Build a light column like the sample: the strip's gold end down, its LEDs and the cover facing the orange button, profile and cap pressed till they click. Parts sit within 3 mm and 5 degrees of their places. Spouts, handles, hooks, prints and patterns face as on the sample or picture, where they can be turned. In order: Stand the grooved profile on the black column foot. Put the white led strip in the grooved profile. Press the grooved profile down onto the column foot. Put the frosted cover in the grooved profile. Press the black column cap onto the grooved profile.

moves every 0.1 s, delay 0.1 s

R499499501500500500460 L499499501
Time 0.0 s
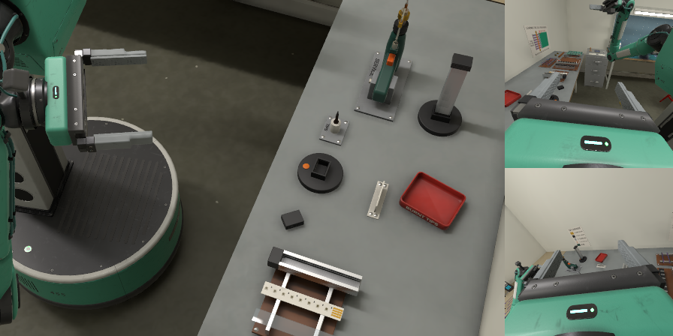C557 R462670388599507513511522403110e388752353 L502718498467507406406510533110e464776591

R501499502500500498460
R504499503499499495460
R509499505498499490460
R514499506498498485500
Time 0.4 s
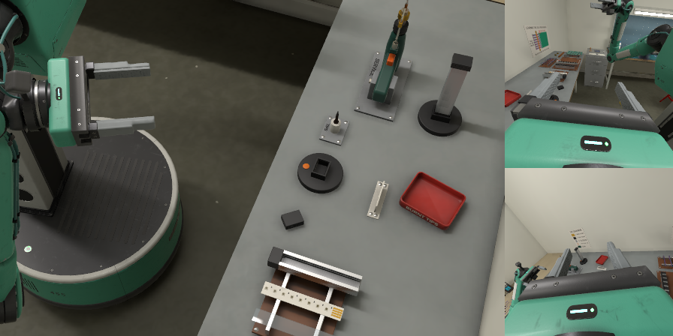C557 R465670389599500513513520403049e390757356 L502718498467507406406510533110e464776591

R520498509497497479500
R524498510496497474500
R527499512497496469500
R528499511499494467500
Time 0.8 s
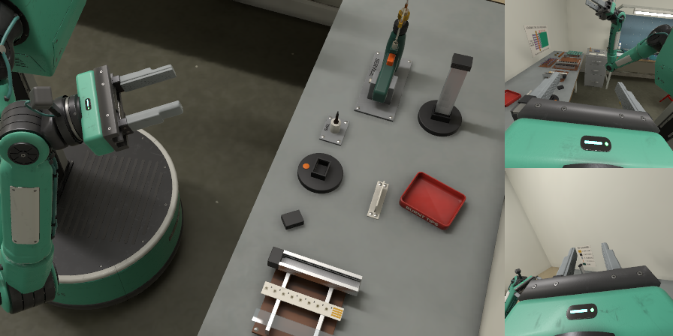C557 R473670392595473518521510403049e396771368 L502718498467507406406510533110e464776591

R528501509503493468500
R525503505507492472500
R521505499513490477500
R517506494519488481500
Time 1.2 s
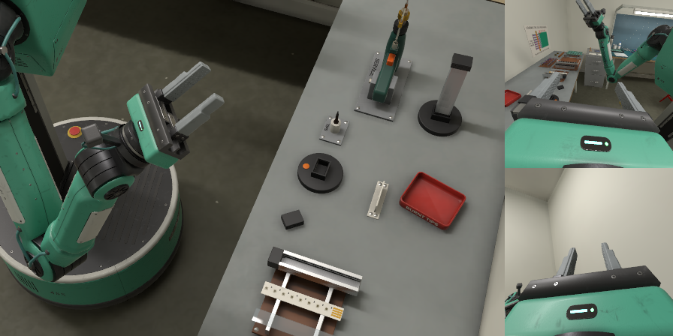C557 R485672395572435524534503406049e402788391 L502718498467507406406510533110e464776591

R515507491524484486500
R513507489527481490500
R511508486528479494500
R511510485528479496500
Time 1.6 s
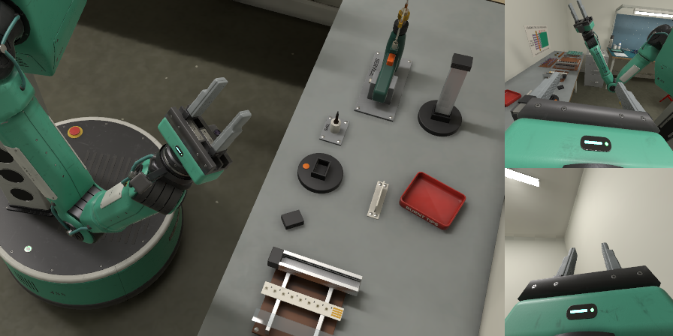C557 R492675390554417512558526423049e414794415 L502719498467507406406510533110e464776591

R513514485526482500500
R515519487522485505500
R517523489516488511500
R519527491511492517500
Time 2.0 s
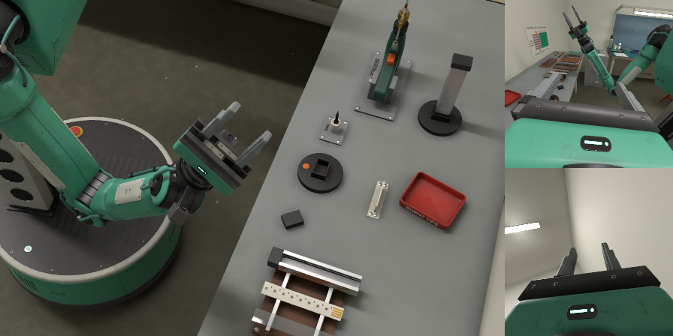C557 R499684384557418495572553455049e413796421 L502719498467507406406510533110e464776591

R518527493506495518500
R514523496502497517500
R511520499499499515500
R510519500498500515500
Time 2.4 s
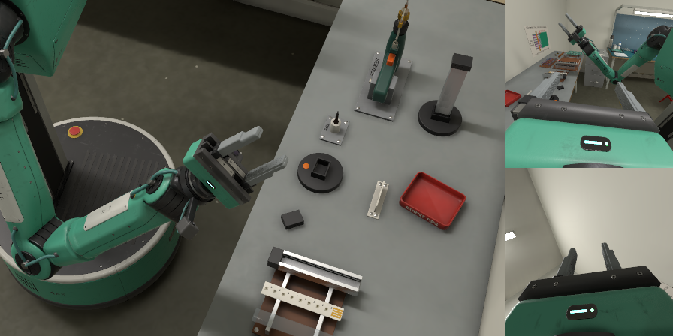C557 R505693382573432494561570462049e395791394 L502718498467507406406510533110e464776591

R510519500498500515500e471452437
R513522499497499518500e477444442
R516529499495499523500e480431441
R517534499494500527500e486419443
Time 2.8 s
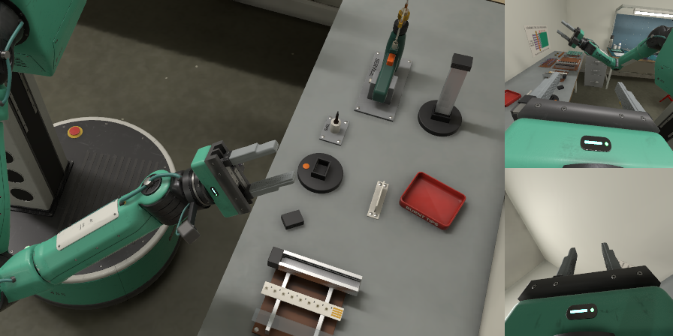C557 R511702381587451497543581460049e381771366 L502718498467507406406510533110e464776591

R517536499494500528500e495416453
R516535498494500527500e503420464
R514535497493500527500e509430475
R511533497493499527500e512447485
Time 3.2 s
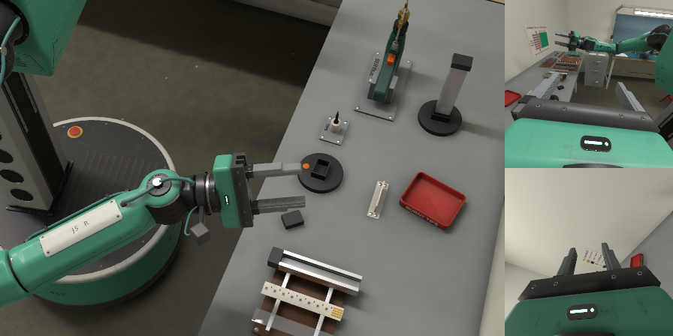C557 R518717380599488499510587453049e378738346 L502719498467507406406510533110e464776591

R510531498494498527500
R508532499494497527500
R507531500494494528500
R505530500494493529500
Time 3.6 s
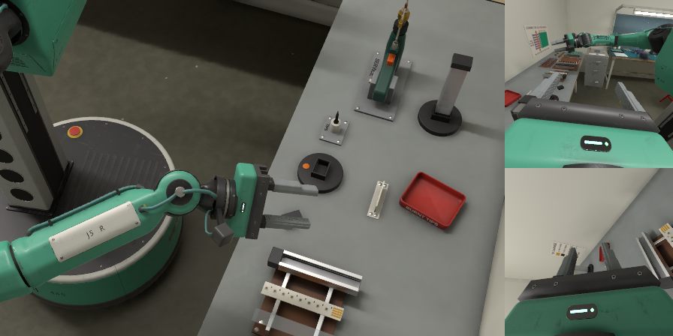C557 R523731378597526501479581445049e383721341 L502718498467507406406510533110e464776591

R503529502493490531500
R500530503492488533500
R497527503492485534500
R495526503493484535500
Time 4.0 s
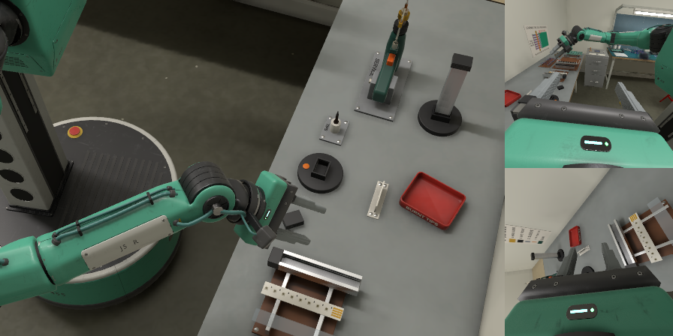C557 R524745378571570509454556431049e397717342 L502718498467507406406510533110e464776591

R493524502493484535500
R492523501493484534500
R492522500493485533500
R492521499494486531500
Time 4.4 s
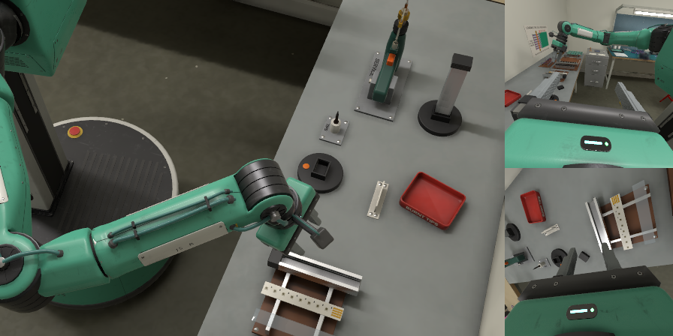C557 R521755378526596513452525416049e418717349 L502718498467507406406510533110e464776591

R492521499494488527500
R493520498495490522500
R494517499496492517500
R495514499497495512500
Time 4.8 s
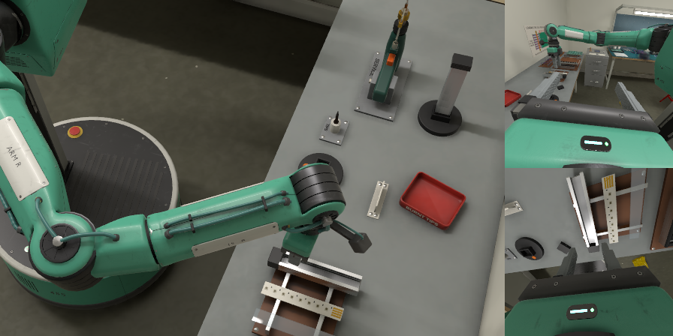C557 R519763378494599509460506409049e430718355 L502718498467507406406510533110e464776591

R496511500498497507500
R497508501499498503500
R498504501499499501500
R499501501
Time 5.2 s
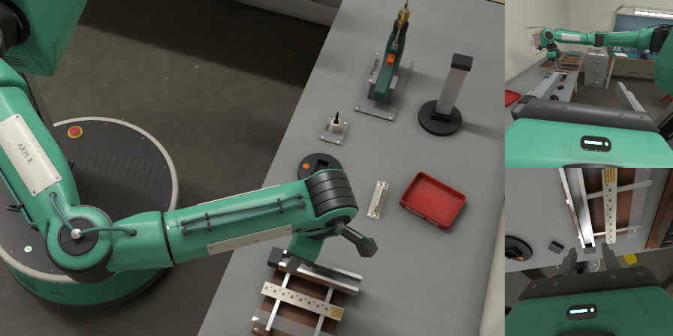C557 R518768378484598507464500407049e435719358 L502718498467507406406510533110e464776591

hold
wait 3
R498498501
hold
R498498501
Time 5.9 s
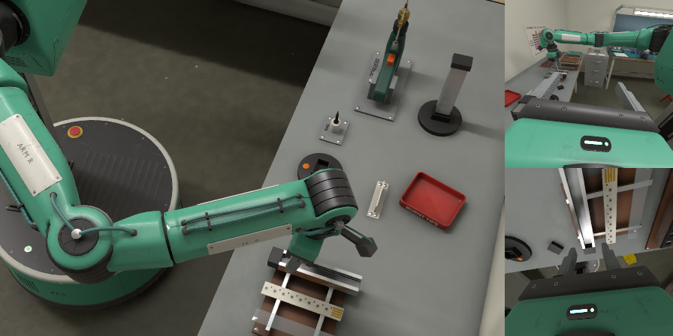C557 R518768378484598506464500407049e435719358 L502718498467507406406510533110e464776591

hold
hold
R499502501
R499507502
R499513502
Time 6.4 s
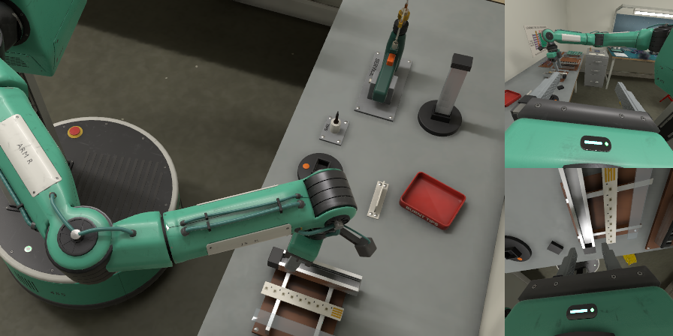C557 R518769378484598506463500407049e434720358 L502718498467507406406510533110e464776591

R499519502
R498522503e503507503
R498522503e501505502
R498518503e500506502
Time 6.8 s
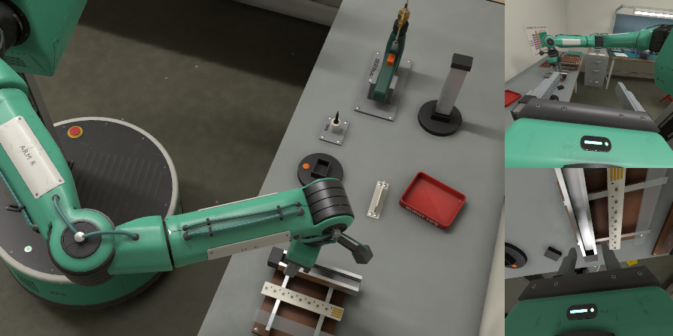C557 R518778379484598506464500407049e434722359 L502718498467507406406510533110e464776591

R497514502500499500500
R498508502
R499503501
R499500501
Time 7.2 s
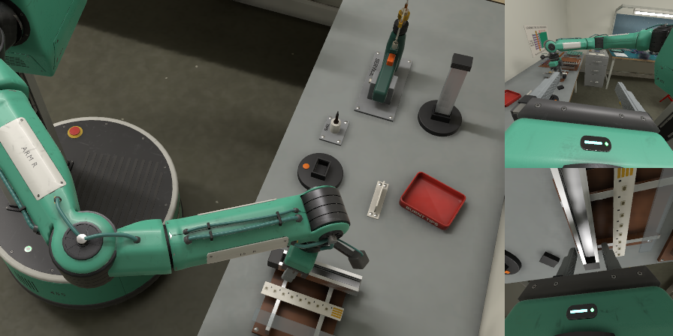C557 R517782379484598506464500407049e434724359 L502718498467507406406510533110e464776591

hold
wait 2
R499499501500500500460
R499499501500500500460
R499499501500500500460
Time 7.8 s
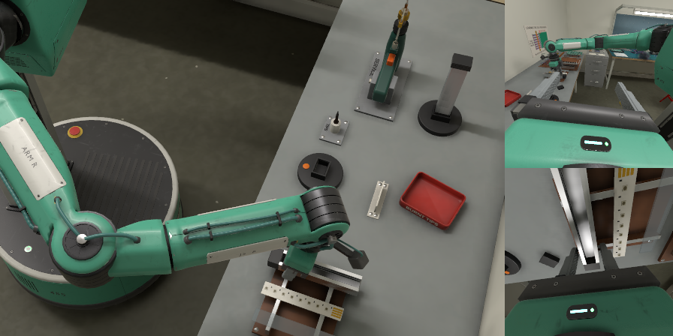C557 R517783379484598506464500407033e434724359 L502718498467507406406510533110e464776591

R499499500500500500490
R499499500500500500490
R499499500500500500490
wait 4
R499495501
R500490502499500499500
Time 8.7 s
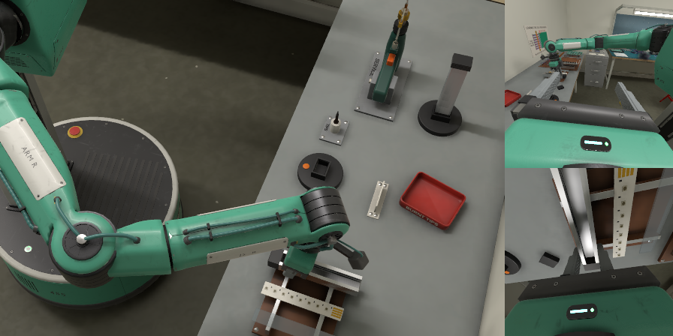C557 R517782379483598506464500407031e434724359 L502718498467507406406510533110e464776591

R501484505498501496500
R502481510497501493500
R505479518495500486500
R509480527492500480500
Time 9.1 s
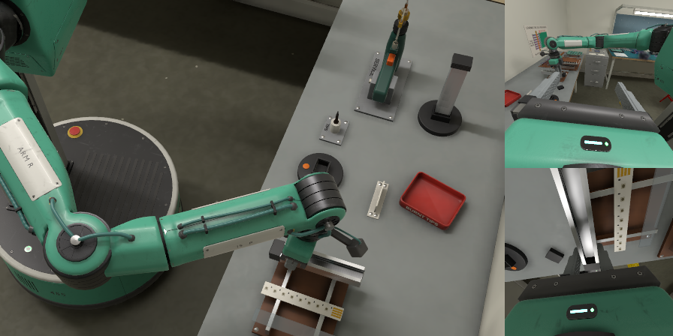C557 R518777382491600503464500407031e433723358 L502718498467507406406510533110e464776591

R511484534489500475500
R513488540488500470500
R514490543488500468500
R514490543488500468500
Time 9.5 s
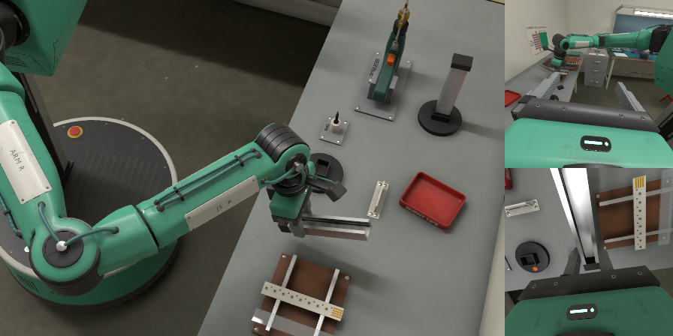C557 R523771396529595487463498407031e428722355 L502718498467507406406510533110e464776591

R513490542488500468500
R513489543488500467500
R512490543488500468500
R512491543487500468500
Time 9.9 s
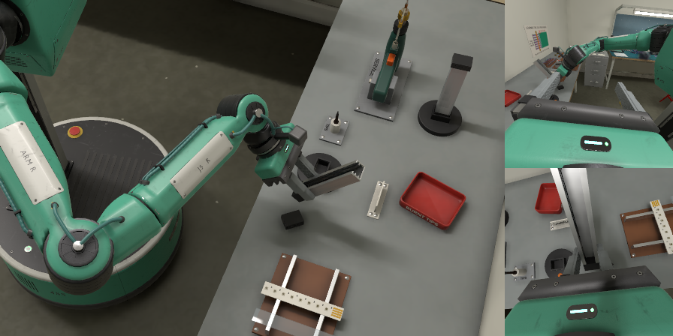C557 R529767414567569472462499407031e431728358 L502718498467507406406510533110e464776591

R511494540488500469500e523525527
R509496536489500472500
R506500528492500478500
R503505521494500484500
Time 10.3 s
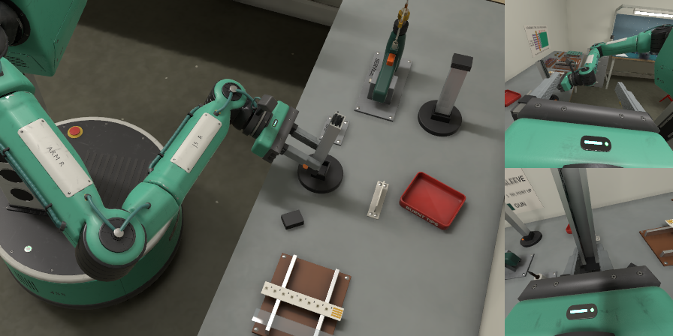C557 R534765430588531463462499408031e439738368 L502719498467507406406510533110e464777591

R501507511496500490500
R500507505
R500503501
hold
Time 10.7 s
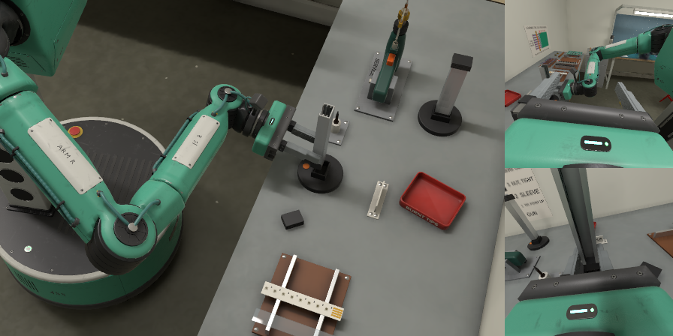C557 R535768434591518462462500408031e442744373 L502718498467507406406510533110e464777591

hold
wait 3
R499499499
hold
hold
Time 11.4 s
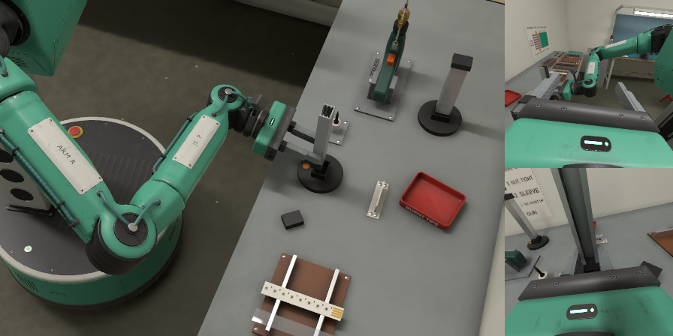C557 R535769434591519462462500408031e442744373 L502718498467507406406510533110e464777591

hold
R496498497
R492498492
R485497486
R480497480
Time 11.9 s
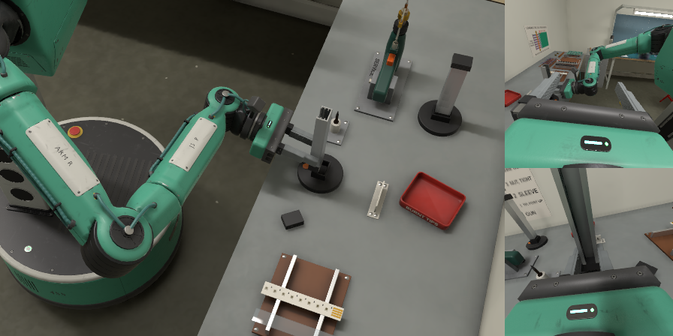C557 R532768431591519462462500408031e439743370 L502718498467507406406510533110e464777591

R475496475
R473495471
R471495470
R471495471e470486476
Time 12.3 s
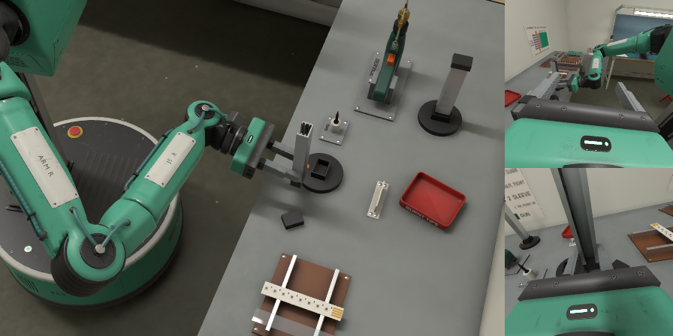C557 R521767419591519463462500408031e427740360 L502718498467507406406510533110e464777591

R474496474
R478496477
R484498483
R489498490
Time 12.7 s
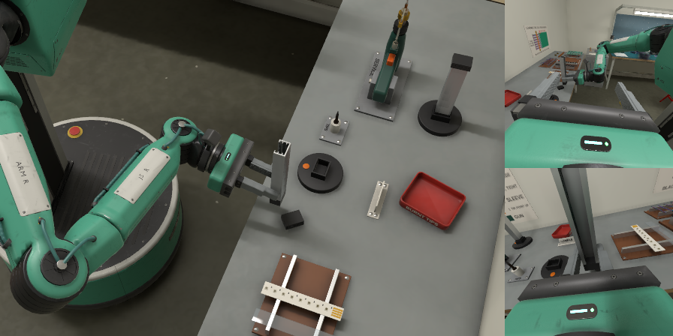C557 R512766411591519462462500408031e418736353 L502718498467507406406510533110e464776591

R495498496
R498498499
hold
hold
R502499504
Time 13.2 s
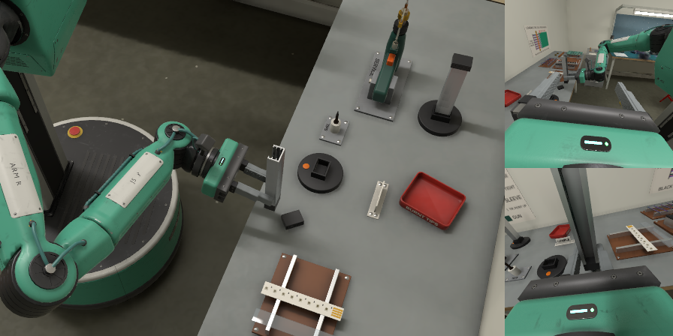C557 R510766409591519462462500408031e414734351 L502718498467507406406510533110e464776591

R506499508
R513499514
R519499519
R524500524
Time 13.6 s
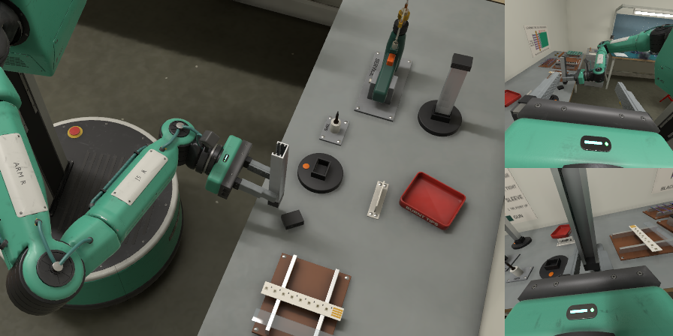C557 R514766412591518462462500408031e421737355 L502718498467507406406510533110e464776591

R526500527
R528500529e534508525
R528500529e532506525
R526501527499499499500e529506525
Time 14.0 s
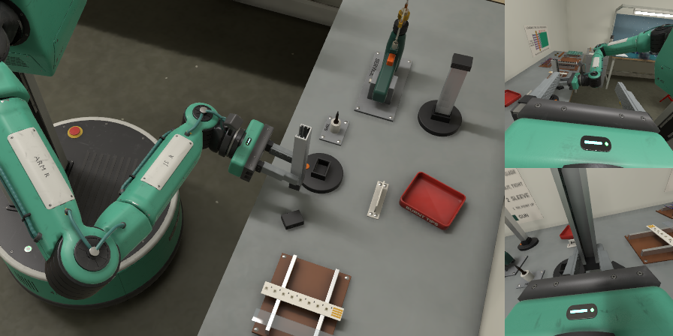C557 R524766422591519462461500408031e430740362 L502718498467507406406510533110e464776591

R523503525
R518504519
R513504514
R507505508
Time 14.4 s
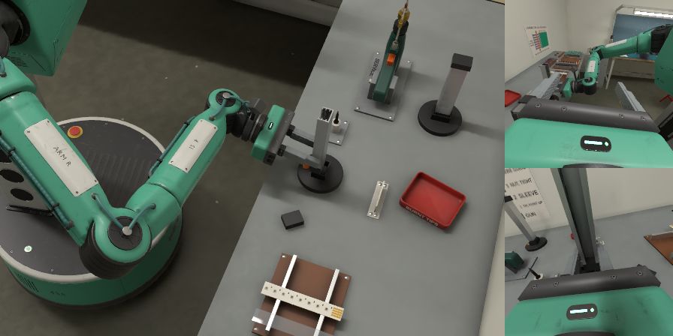C557 R535768432591518463462499407031e441743372 L502719498467507406406510533110e464776591

R502504503
R499502500
hold
hold
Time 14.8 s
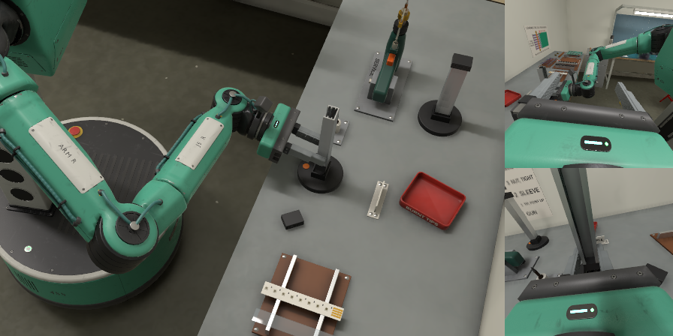C557 R537770434591518463462499407031e442744374 L502718498467507406406510533110e464776591

hold
R499500500
R499501500
R499503501501500500500
R499504501
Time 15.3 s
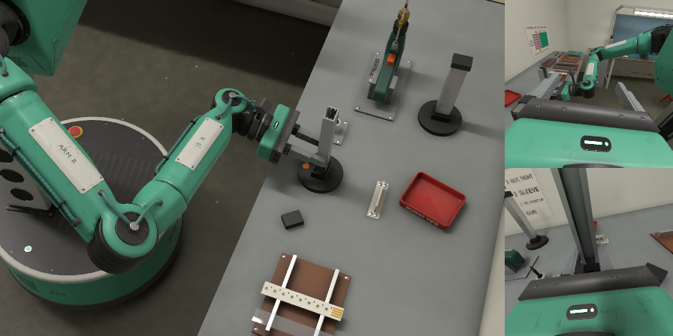C557 R537770434591518463462499407031e442744374 L502718498467507406406510533110e464776591

R499504500
R499504500
R499505500
R499506500
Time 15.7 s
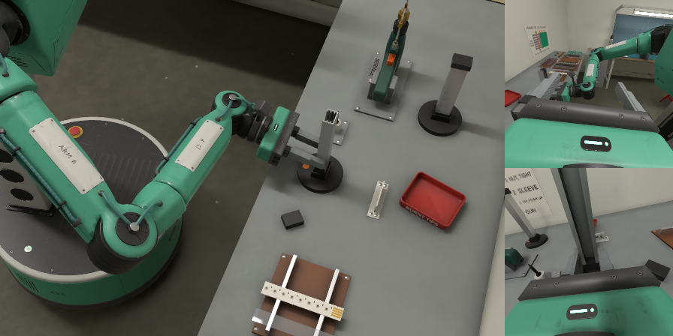C557 R537773434591518463462500407031e442745374 L502718498467507406406510533110e464776591

R500505500
R499504500
R499504500
R499505500
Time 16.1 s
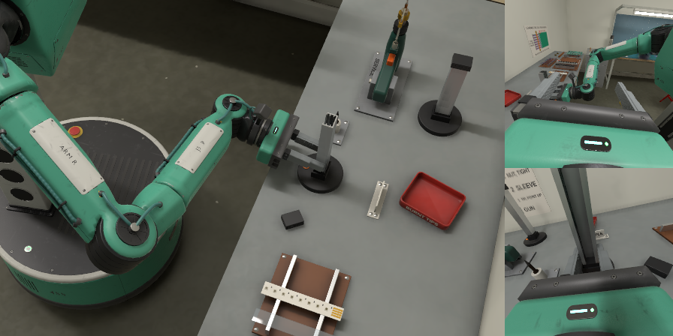C557 R537775434591518463462500407031e442747375 L502718498467507406406510533110e464776591

R499505500
R499508500500500501500
R500510500
R500513499
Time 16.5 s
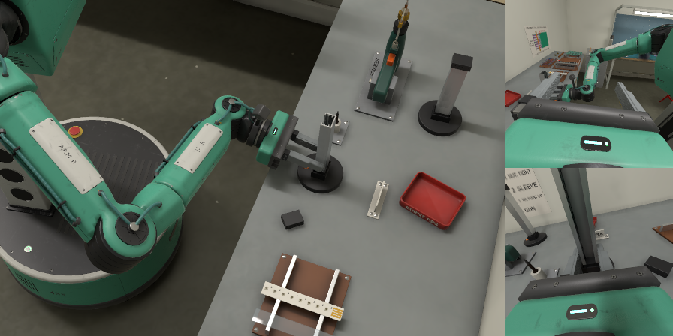C557 R537776434591516463462500407031e442747375 L502718498467507406406510533110e464776591

R499514499
R499517499
R499519499
R499521499
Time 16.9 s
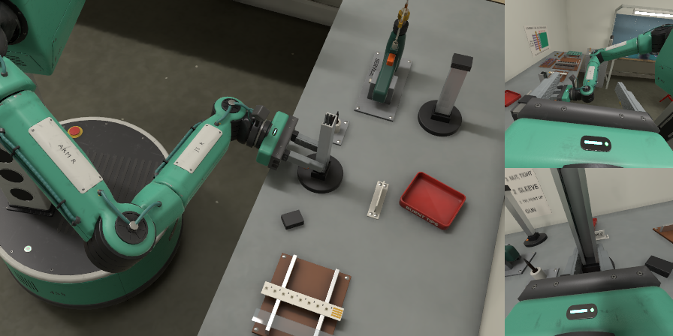C557 R537776434592514463462500407031e442748376 L502718498467507406406510533110e464776591

R501501499500500501500
hold
hold
hold
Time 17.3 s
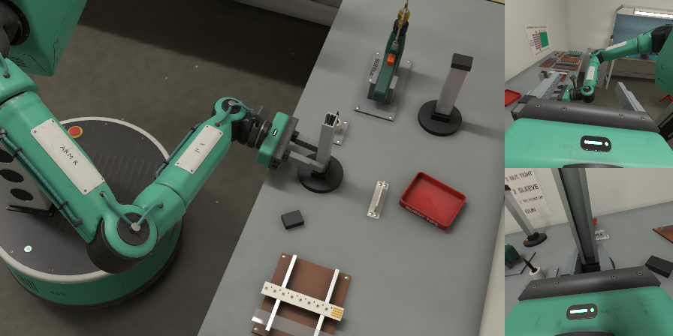C557 R537776434592514462462499408031e442748376 L502719498467507406406510533110e464777591

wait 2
R500499500
R500498500 L499500500
R500496500
R500495500
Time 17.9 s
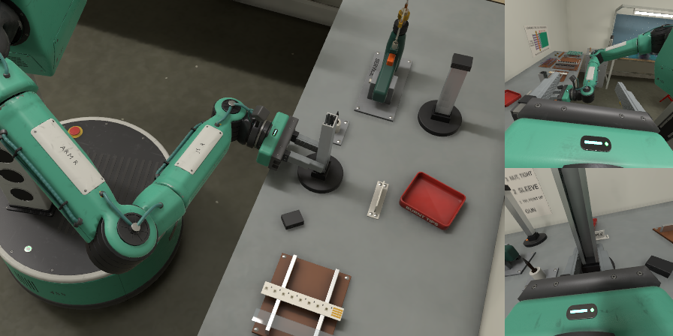C557 R537776434592514462462499407031e442748376 L502718498467507406406510533110e464776591

R500494500
R499498500
hold
hold
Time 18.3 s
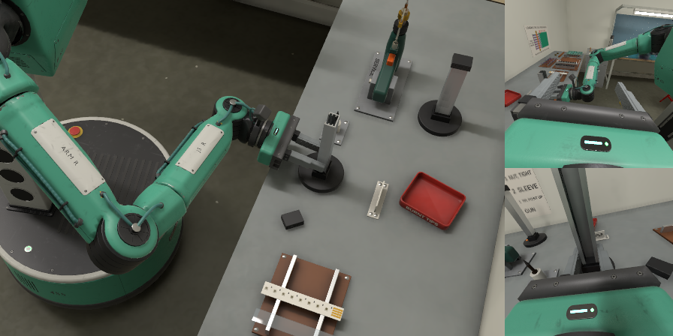C557 R537776434591515462462500407031e441748376 L502719498467507406406510533110e464777591

hold
hold
hold
R499499500
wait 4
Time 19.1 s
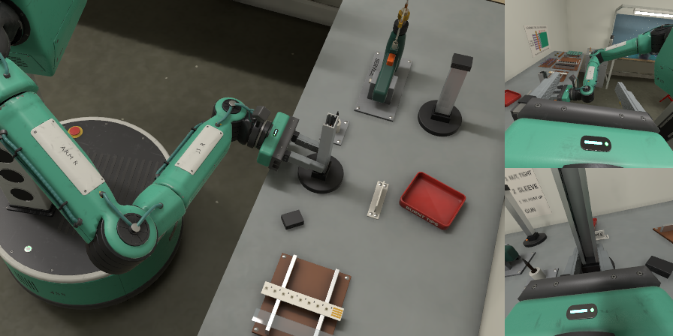C557 R537776434592514462462500407031e441748376 L502719498467507406406510533110e464777591

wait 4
R499499500500500500514
hold
hold
hold
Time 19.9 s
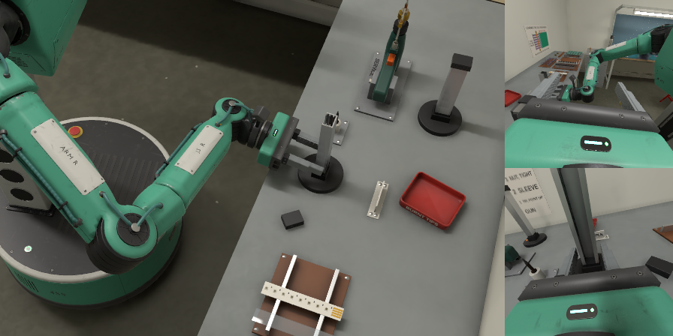C557 R537776434592514462462500407045e441748376 L502719498467507406406510533110e464777591

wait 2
R497498501
R493497503
R488496505502500500500
R482496507504501499500
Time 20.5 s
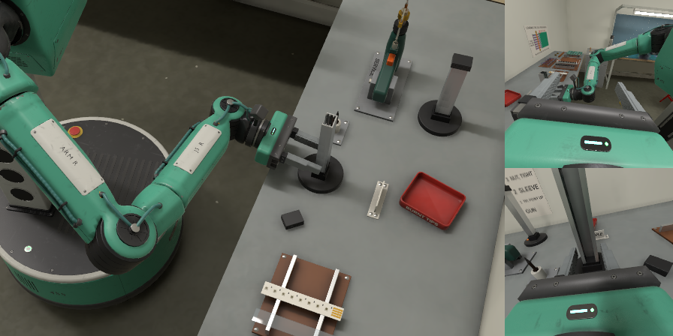C557 R535775435592515463462500407045e441748375 L502719498467507406406510533110e464777591

R479495507508502498500
R479495507515503498500
R483494504522505497500
R487494501529507495500
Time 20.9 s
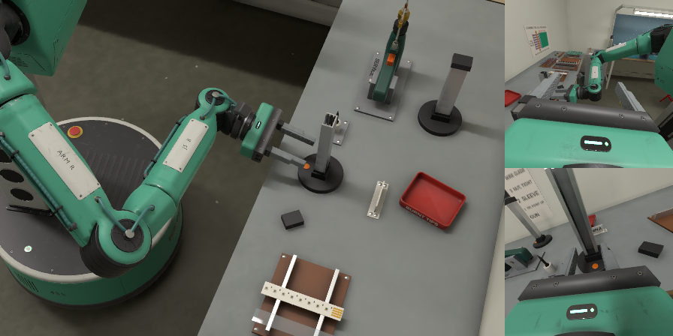C557 R527773438591520462459520411045e437752375 L502719498467507406406510533110e464777591

R489494498533508495500e487512498
R489494496535509494500e486512497
R489495493535510494500e484513497
R489496491535511495500e482514497
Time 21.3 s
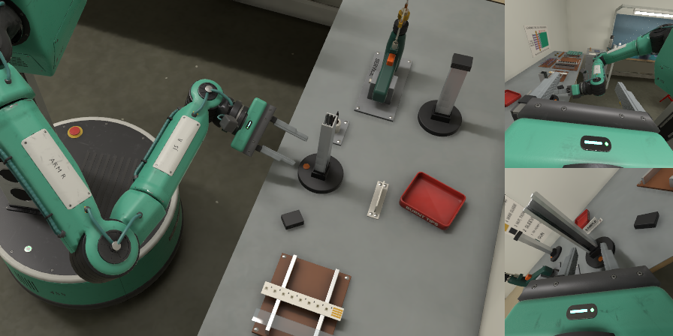C557 R522772436588531464453563438045e431758374 L502719498467507406406510533110e464777591

R489495488534512495500e481512497
R488495486533514495500e480512496
R487496483533515495500e479511496
R486496480534516495500
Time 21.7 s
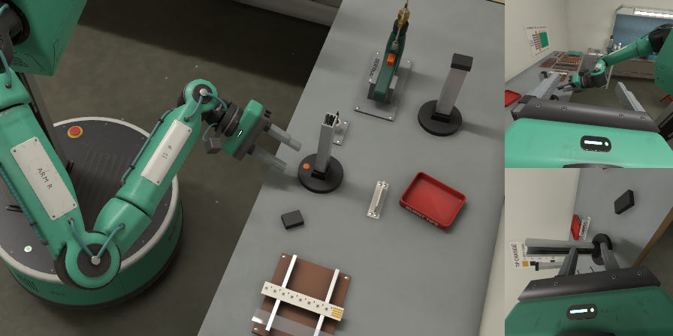C557 R518770430584542465451586485045e422763372 L502719498467507406406510533110e464776591

R486497477533516496500
R485497476532517496500
R484497473531518496500
R483498470531519496500
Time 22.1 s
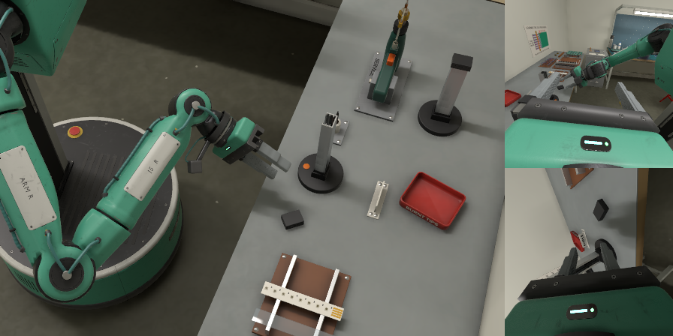C557 R512769420579553468460583538045e411766369 L502719498467507406406510533110e464776591

R483498468530520497500
R482499465530521497500
R482499463529522497500
R481499460529523497500
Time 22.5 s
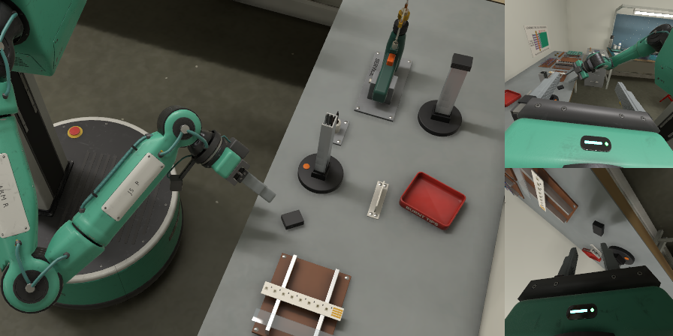C557 R505769407573561471478563575045e401768366 L502719498467507406406510533110e464776591

R480499457528524498500
R479499455527525498500
R481501454526524499500
R483503455524523499500
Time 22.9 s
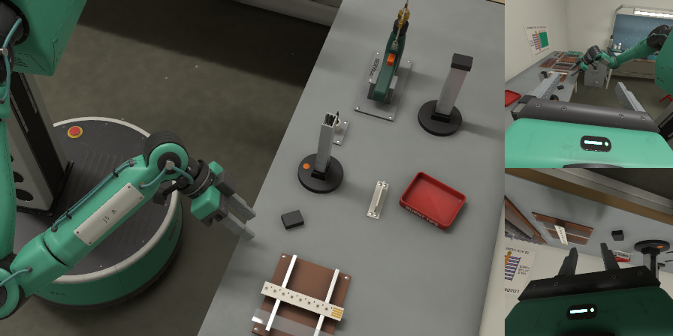C557 R496769387565571474514522597045e384768363 L502719498467507406406510533110e464776591

R488505460519520499500
R494507470513515499500
R500508480508509500500
R503508490504505500500
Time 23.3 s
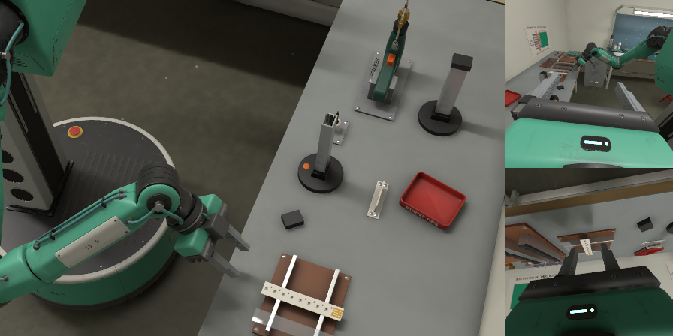C557 R493773373560576477535501594045e378769364 L502719498467507406406510533110e464776591

R503505496
hold
hold
hold
hold
